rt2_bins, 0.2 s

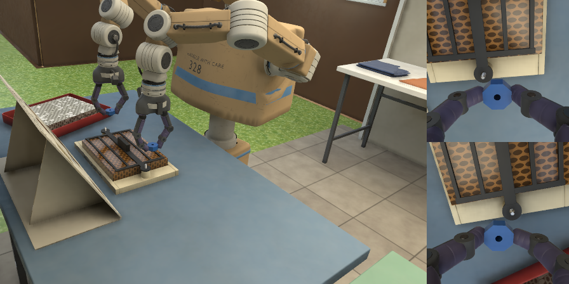R 383 -160 110, -1 0 -100, 92 -39 -1, 22, tips 0 -19 145, 0 20 146. L 431 102 110, 0 0 -100, -97 22 0, 22, tips 0 19 146, 0 -19 146. Base. Camera 999 759 570, -70 -56 -45, -66 75 9

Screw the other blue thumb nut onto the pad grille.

0 139 126 131 128 128 125 241 128 128 128 128 128 128 138 125 131 128 129 152 240 128 128 128 128 128 128 128 128 128
